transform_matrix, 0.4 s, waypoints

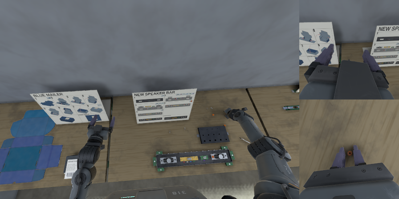R 411 -710 21, 25 -43 -86, -87 -50 0, 28. L 371 252 312, 89 -6 -46, -15 -98 -15, 94. Base. Head -4 68. Camera 217 -4 945, 38 -3 -93, -7 -100 0
right matrix: 0.432 -0.865 0.255 0.411 -0.749 -0.501 -0.433 -0.710 0.502 -0.004 -0.865 0.021; gripper: 0.028
left matrix: 0.438 -0.146 0.887 0.371 -0.195 -0.979 -0.064 0.252 0.878 -0.145 -0.457 0.312; gripper: 0.094
base: 0.000 0.000 0.000
head: -0.070 1.185

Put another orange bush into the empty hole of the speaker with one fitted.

right matrix: 0.432 -0.865 0.254 0.411 -0.749 -0.501 -0.433 -0.710 0.502 -0.003 -0.865 0.021; gripper: 0.010
